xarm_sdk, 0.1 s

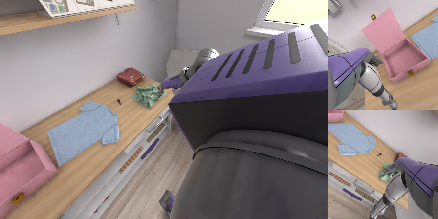R 310 -368 959, 0 0 -100, 100 0 0, 96, tips 15 -12 123, 21 106 124, 4 106 125, -13 107 122. L 517 308 984, 0 0 -100, -100 0 0, 96, tips 15 12 123, 21 -106 124, 4 -106 125, -13 -107 122. Base. Head -55 50. Camera 128 -63 1315, 37 -53 -77, -82 -57 0
right.set_servo_cartesian([310.4, -367.9, 959.0, -179.9, -0.1, 90.1])
right.set_gripper_position(850)
right.move_thumb(14.9, -12.0, 123.1)
right.move_index(21.1, 105.6, 124.2)
right.move_middle(3.9, 106.3, 125.3)
right.move_ring(-12.6, 106.7, 121.6)
left.set_servo_cartesian([517.2, 308.4, 984.0, 180.0, 0.0, -90.0])
left.set_gripper_position(850)
left.move_thumb(15.0, 12.0, 123.1)
left.move_index(21.1, -105.6, 124.2)
left.move_middle(3.9, -106.2, 125.3)
left.move_ring(-12.6, -106.9, 121.5)
base.move(0.0, 0.0, 0.0)
head.move(-55.1, 49.9)

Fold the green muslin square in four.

right.set_servo_cartesian([310.4, -367.7, 959.0, -179.9, -0.1, 90.1])
left.set_servo_cartesian([517.2, 308.6, 983.9, 180.0, 0.0, -90.0])
base.move(0.0, -31.0, 0.1)
